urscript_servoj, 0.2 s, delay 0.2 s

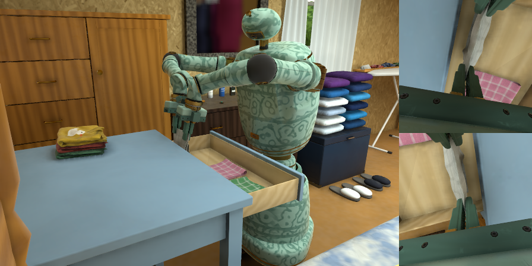R joints 115 31 -106 110 107 -82 14, 523 -88 842, 19 10 -98, 98 -1 19, 4. L joints 116 17 -108 101 109 -79 18, 528 13 841, 20 -10 -97, -98 0 -20, 4. Torso joints 193. Base. Camera 1048 1002 1204, -48 -82 -30, -86 51 -1
servoj([2.0051, 0.5384, -1.8492, 1.9246, 1.8670, -1.4260, 0.2462]) # right
rq_move(246) # right
servoj([2.0328, 0.2903, -1.8799, 1.7687, 1.8987, -1.3837, 0.3065]) # left
rq_move(245) # left
set_torso([0.193])
set_base([0.000, 0.000, 0.0000])

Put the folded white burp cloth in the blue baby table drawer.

servoj([1.9822, 0.5465, -1.8771, 2.0057, 1.7863, -1.4092, 0.3295]) # right
rq_move(255) # right
servoj([2.0134, 0.2981, -1.9061, 1.8504, 1.8217, -1.3555, 0.3877]) # left
rq_move(246) # left
